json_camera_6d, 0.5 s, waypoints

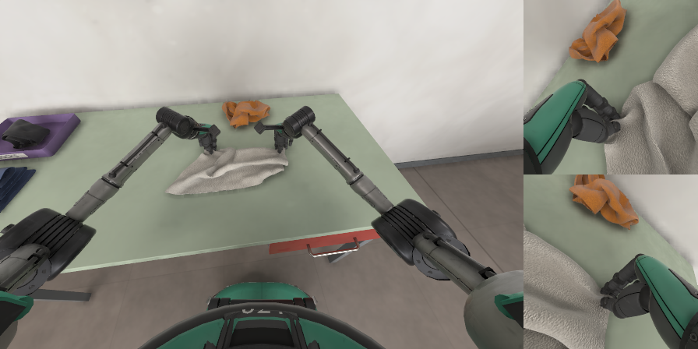R 66 -103 669, -1 60 80, -14 -79 59, 1, tips 15 35 125, 23 50 125, 5 52 126, -12 47 122, -28 49 110. L -189 -96 665, -1 61 79, -24 77 -59, 0, tips 15 -37 125, 21 -51 126, 5 -50 125, -13 -47 122, -28 -49 110. Base. Head 0 46. Camera 1288, 0 -60 -80
{"right": {"position": [0.066, -0.103, 0.669], "rotation": [-0.990, 0.112, -0.090, -0.144, -0.792, 0.593], "gripper": 0.001, "thumb": [0.015, 0.035, 0.125], "index": [0.023, 0.050, 0.125], "middle": [0.005, 0.052, 0.126], "ring": [-0.012, 0.047, 0.122], "little": [-0.028, 0.049, 0.110]}, "left": {"position": [-0.189, -0.096, 0.665], "rotation": [0.970, 0.196, -0.144, -0.243, 0.767, -0.593], "gripper": 0.000, "thumb": [0.015, -0.037, 0.125], "index": [0.021, -0.051, 0.126], "middle": [0.005, -0.050, 0.125], "ring": [-0.013, -0.047, 0.122], "little": [-0.028, -0.049, 0.110]}, "base": [0.000, 0.000, 0.000], "head": [0.000, 0.798]}

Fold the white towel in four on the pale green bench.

{"right": {"position": [0.068, -0.106, 0.665], "rotation": [-0.990, 0.112, -0.090, -0.143, -0.790, 0.596], "gripper": 0.000, "thumb": [0.022, 0.082, 0.099], "index": [0.018, 0.025, 0.113], "middle": [0.005, 0.039, 0.119], "ring": [-0.012, 0.047, 0.122], "little": [-0.028, 0.049, 0.109]}, "left": {"position": [-0.190, -0.099, 0.661], "rotation": [0.970, 0.195, -0.143, -0.242, 0.765, -0.597], "gripper": 0.000, "thumb": [0.021, -0.082, 0.098], "index": [0.018, -0.025, 0.112], "middle": [0.005, -0.039, 0.118], "ring": [-0.013, -0.047, 0.122], "little": [-0.028, -0.049, 0.110]}, "base": [0.000, 0.000, 0.000], "head": [0.001, 0.798]}
